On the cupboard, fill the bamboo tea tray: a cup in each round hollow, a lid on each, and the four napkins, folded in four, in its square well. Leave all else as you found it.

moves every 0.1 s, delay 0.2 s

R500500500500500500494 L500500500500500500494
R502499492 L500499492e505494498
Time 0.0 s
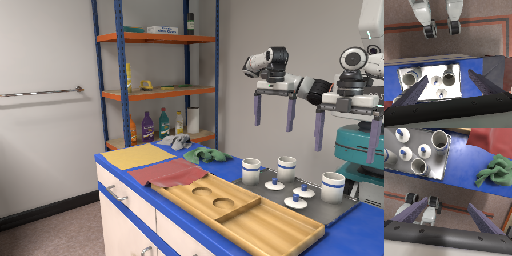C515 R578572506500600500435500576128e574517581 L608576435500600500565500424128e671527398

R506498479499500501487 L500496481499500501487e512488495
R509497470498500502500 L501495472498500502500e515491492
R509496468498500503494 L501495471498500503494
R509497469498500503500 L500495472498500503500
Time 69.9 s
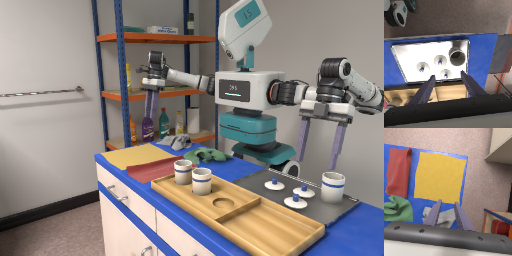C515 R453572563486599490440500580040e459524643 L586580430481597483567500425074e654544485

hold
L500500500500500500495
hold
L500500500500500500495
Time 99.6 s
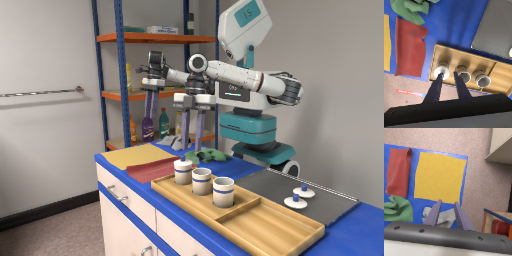C515 R453572563487599489440500580040e459523643 L502578458492598484588500452036e579533475

L543500488501500499500
L543500488
L543500488
L541501489
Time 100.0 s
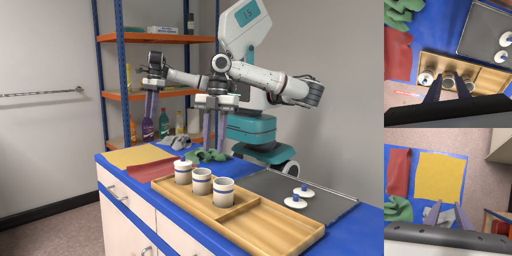C515 R453572563487599489440500580040e459523643 L519578454492598484588500452036e596535470

L539501490
L538502491
L538503491
L540506491
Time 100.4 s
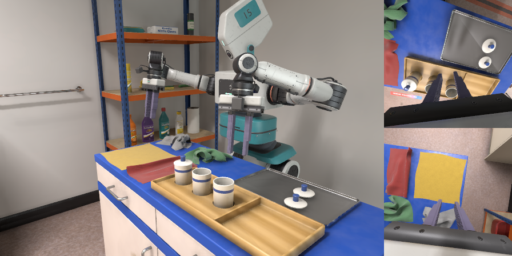C515 R453572563487599489440500580040e459523643 L537578449492598485588500452036e613537469

L542509491
L542511491
L542513491
L540514491
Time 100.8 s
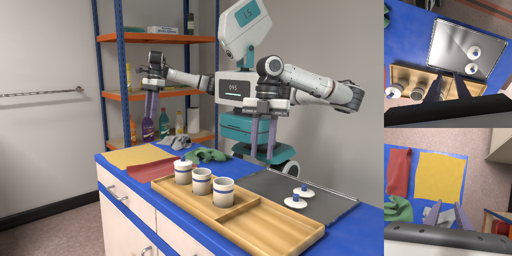C515 R453572563487599489440500580040e459523643 L553580445492598485588500452036e629540472

L538514491
L533515492
L528515494
L521515496
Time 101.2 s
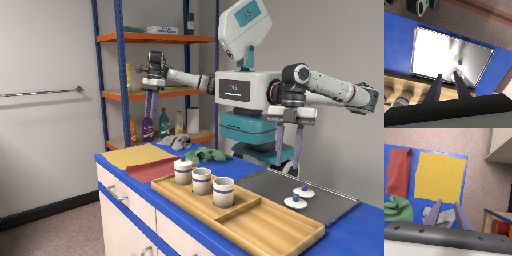C515 R453572563487599489440500580040e459523643 L573586440492599485588500452036e644543478

L515514497
L509514497
L504513498
L502513499
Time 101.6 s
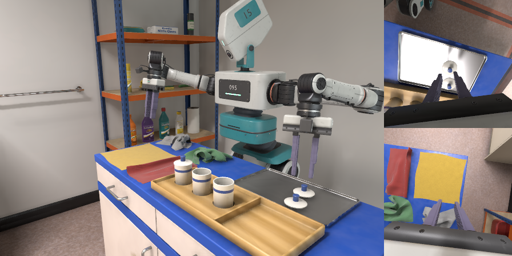C515 R453572563487599489440500580040e459523643 L582592438492599485588500452036e652543483

L502513500
L502513500
L501512500
L500508500
